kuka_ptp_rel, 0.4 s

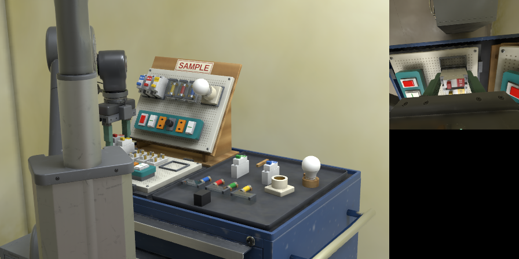R joints 16 47 49 0 84 -49, 652 -243 55, 0 0 -100, 54 -84 0, 57. Torso joints 421. Base. Camera -986 140 547, 90 -34 -26, -36 -93 -2

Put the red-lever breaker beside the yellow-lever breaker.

PTP_REL {A1 -0.02, A2 1.02, A3 1.24, A4 -0.01, A5 -2.19, A6 0.02}
GRIP(47.4)
